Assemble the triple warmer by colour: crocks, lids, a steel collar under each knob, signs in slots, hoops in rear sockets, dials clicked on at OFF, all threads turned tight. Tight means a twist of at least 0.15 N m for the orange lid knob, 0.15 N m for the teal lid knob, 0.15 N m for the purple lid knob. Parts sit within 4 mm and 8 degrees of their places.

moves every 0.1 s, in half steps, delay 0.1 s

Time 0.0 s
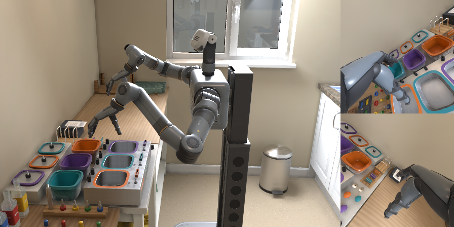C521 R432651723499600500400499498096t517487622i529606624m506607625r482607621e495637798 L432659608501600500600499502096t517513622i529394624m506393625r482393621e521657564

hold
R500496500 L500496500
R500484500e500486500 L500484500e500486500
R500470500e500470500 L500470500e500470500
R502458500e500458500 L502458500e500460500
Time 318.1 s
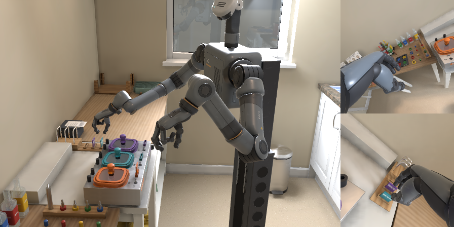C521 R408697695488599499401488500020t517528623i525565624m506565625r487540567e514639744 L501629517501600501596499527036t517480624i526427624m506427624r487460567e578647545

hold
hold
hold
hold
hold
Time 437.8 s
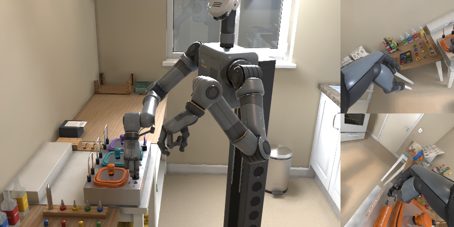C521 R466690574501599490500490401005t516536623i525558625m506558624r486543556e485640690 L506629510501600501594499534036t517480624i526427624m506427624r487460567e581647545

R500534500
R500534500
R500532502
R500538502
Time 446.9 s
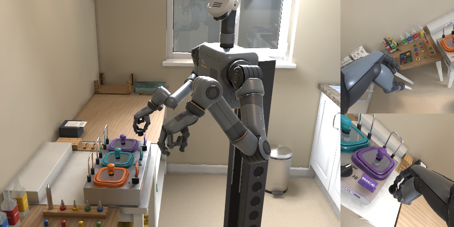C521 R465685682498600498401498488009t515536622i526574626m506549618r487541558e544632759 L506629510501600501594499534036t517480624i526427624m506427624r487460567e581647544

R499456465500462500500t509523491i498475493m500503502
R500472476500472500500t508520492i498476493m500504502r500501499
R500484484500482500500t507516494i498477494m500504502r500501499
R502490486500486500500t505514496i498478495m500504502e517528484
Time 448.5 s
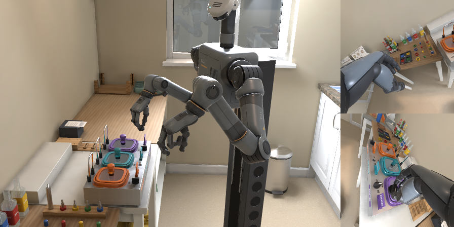C521 R465671662499600498438498422014t517532623i526571625m506554620r486543556e551661718 L506629510501600501594499534036t517480624i526427624m506427624r487460567e581647544

R501492464500460500500t506525490
R503492466498462500500
R503494466498462500500t505524491
R501494466500462500500
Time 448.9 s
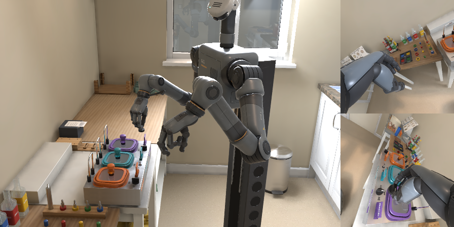C521 R466670654499600498464498407013t517532623i526571626m506553619r486543556e540662719 L506629510501600501594499534036t517480624i526427624m506427624r487460567e581647544

R501496466500462500500
R501498466500462500500t505522492i498479494m500501501e453500489
R499498465498462500500t505520493i498480494e454498485
R499498465498462500500m500502501e452496485
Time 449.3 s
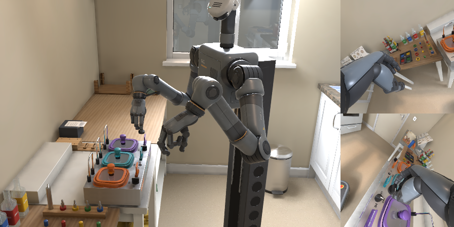C521 R466669646499600498493498400014t517532623i526571626m506554620r486543556e529661718 L506629510501600501594499534036t517480624i526427624m506427624r487460567e581647544

R501500468500462500500t505519494
R501502466500462500500t505518494i498479494
R501502466500462500500
R501502466500462500500t504520493i498479494
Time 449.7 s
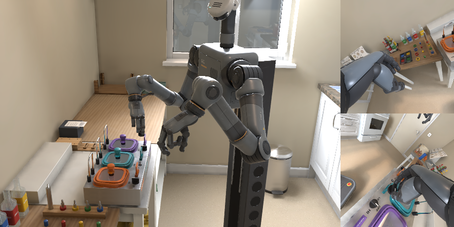C521 R466669639499600499521499402015t518532623i526571626m506555621r486543556e519660714 L506629510501600501594499534036t517480624i526427624m506427624r487460567e581647544

R501504466500462500500
R501506466500462500500t504522492i498477493m500499499e447480490
R501506466500462500500e437470501
R499508465498462500500t504523492e442470493
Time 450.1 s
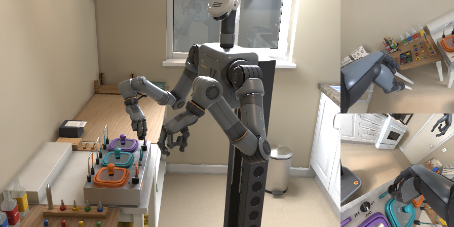C521 R467671630499600499552500415014t517532623i526571626m506554620r486543556e507655712 L506629510501600501594499534036t517480624i526427624m506427624r487460567e581647544

R499510467498462500500m500499500e453478479
R501510466500462500500t505524491i498476492e451474478
R503512464500462500500e447470478
R501514466500462500500
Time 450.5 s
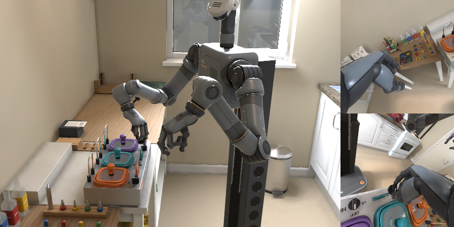C521 R467673623499600499572500431014t517532623i526571625m506554620r486543556e496649708 L506629510501600501594499534036t517480624i526427624m506427624r487460567e581647544

R501516466498460500500t505522492i498477493e461474464
R501518466498460500500e457466465
R499524465500462500500e464470460
R499532467500464500500e477480452
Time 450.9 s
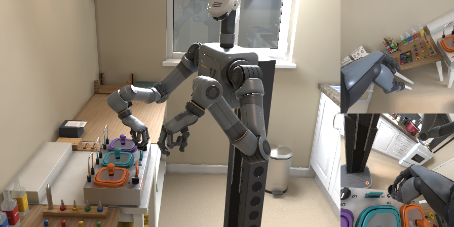C521 R467679615500600499591500458014t517532623i526571626m506553620r486543556e487643699 L506629510501600501594499534036t517480624i526427624m506427624r487460567e581647544

R501542470500468502500e489488454
R502546476500476502500t505521493m500501500
R502540488500488500500
R500528498498496500500
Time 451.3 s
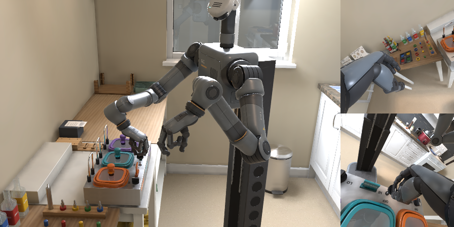C521 R467688610500600499596500472014t517532623i526571625m506554620r486543556e485641691 L506629510501600501594499534036t517480624i526427624m506427624r487460567e581647544

R500512502
hold
Rt505522492m500499500
hold
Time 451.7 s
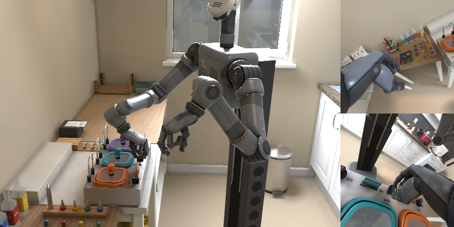C521 R467688611499600498596500473014t517532623i526571625m506554620r486543556e486642691 L506629510501600501594499534036t517480624i526427624m506427624r487460567e581647544

hold
hold
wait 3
R500502500t505521493m500501500
R498508500501500496500
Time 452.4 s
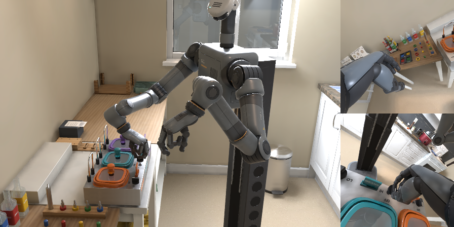C521 R467689611500600499596500472014t517532623i526571625m506554620r486543556e486642691 L506629510501600501594499534036t517480624i526427624m506427624r487460567e581647544

R498514500501500490500
R496518499
R498524500499500496500t504522492m500499500
R500530500
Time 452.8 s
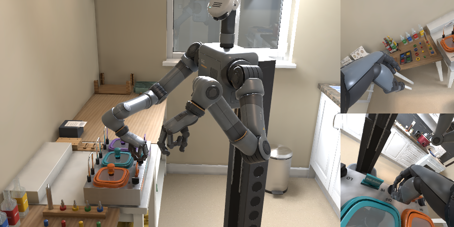C521 R466694611505600499596495472014t517532623i526571625m506554620r486543556e486641689 L506629510501600501594499534036t517480624i526427624m506427624r487460567e581647544

R500534502
R500534502
R500540502t503527489i498479494
R500538502t504530487i498478494m500498499
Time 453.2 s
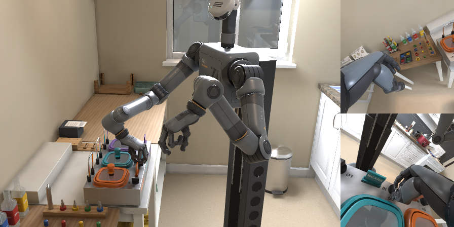C521 R466696610505600498596495473013t516532623i526571625m506553620r486543556e486642688 L507629510500600501594500534036t517480624i526427624m506427624r487460567e581647545

R500528502502500500500t504531486m500498499
R502516500t505532485i498475493m500497499
R502504500t505532485
R504496501
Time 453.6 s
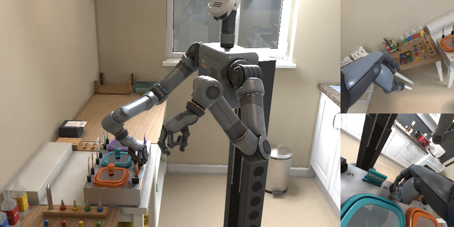C521 R466696611505600499596495472011t515534622i526573626m506550618r486543556e486642688 L506629510501600501594499534036t517480624i526427624m506427624r487460567e581647545

R504492501t505529487i498475493
R504492499t505526489i498477493m500502501
R504492499t505523491i498478494m500503502
Rt504521492i498480495m500504502
